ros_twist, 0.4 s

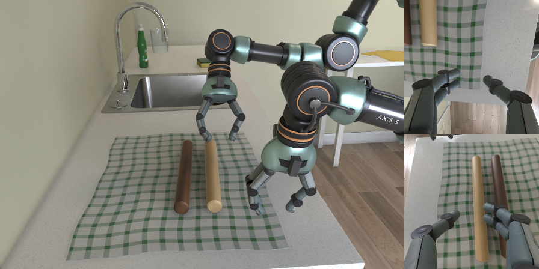R 540 -52 88, 4 57 -82, 100 -3 3, 42, tips 0 -30 145, 12 29 147, -12 29 147. L 463 212 64, 10 -15 -98, -99 2 -11, 42, tips 0 30 145, 12 -29 146, -12 -29 146. Base. Camera 618 749 453, -4 -91 -41, -100 5 -2

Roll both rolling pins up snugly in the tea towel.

right_twist: {linear: {x: -0.105, y: -0.201, z: 0.013}, angular: {x: -0.66, y: -0.08, z: -0.03}}
right_gripper: {position: 0.042}
right_thumb: {thumb_x: 0.000, thumb_y: 0.000, thumb_z: 0.000}
right_index: {index_x: 0.000, index_y: 0.000, index_z: 0.000}
right_middle: {middle_x: 0.000, middle_y: 0.000, middle_z: 0.000}
left_twist: {linear: {x: 0.000, y: -0.001, z: 0.000}, angular: {x: 0.00, y: 0.00, z: 0.00}}
left_gripper: {position: 0.042}
left_thumb: {thumb_x: 0.000, thumb_y: 0.000, thumb_z: 0.000}
left_index: {index_x: 0.000, index_y: 0.000, index_z: 0.000}
left_middle: {middle_x: 0.000, middle_y: 0.000, middle_z: 0.000}
cmd_vel: {linear: {x: 0.000, y: 0.000}, angular: {z: 0.000}}
